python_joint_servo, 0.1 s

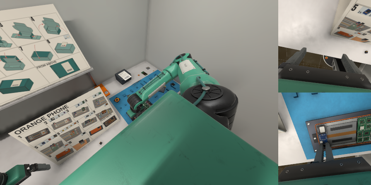R joints 61 55 -105 133 50 -76 88, 325 -214 29, 0 0 -100, -3 -100 0, 7. L joints 21 71 -35 137 69 -94 56, 365 333 153, 0 0 -100, 2 -100 0, 110. Torso joints 708. Base. Head -42 53. Camera 107 -48 689, 44 -40 -80, -67 -75 0
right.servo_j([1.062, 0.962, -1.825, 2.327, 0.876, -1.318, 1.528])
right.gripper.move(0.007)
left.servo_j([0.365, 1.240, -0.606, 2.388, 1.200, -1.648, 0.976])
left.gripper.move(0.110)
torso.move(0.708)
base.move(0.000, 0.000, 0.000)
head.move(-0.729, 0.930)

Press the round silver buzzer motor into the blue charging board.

right.servo_j([1.060, 0.964, -1.823, 2.334, 0.872, -1.321, 1.533])
right.gripper.move(0.000)
left.servo_j([0.366, 1.242, -0.604, 2.391, 1.203, -1.649, 0.978])
